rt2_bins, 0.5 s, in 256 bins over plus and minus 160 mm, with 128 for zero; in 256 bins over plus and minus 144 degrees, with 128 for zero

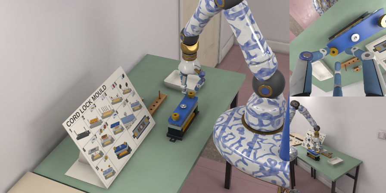R 411 -126 150, 0 0 -100, 89 46 0, 45, tips 0 -30 147, 27 15 146, -27 15 147. Base. Camera -193 1316 1209, 41 -71 -57, -88 -46 -5

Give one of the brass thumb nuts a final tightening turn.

0 129 116 126 128 128 140 173 128 128 128 128 128 128 128 128 128 128 128 128
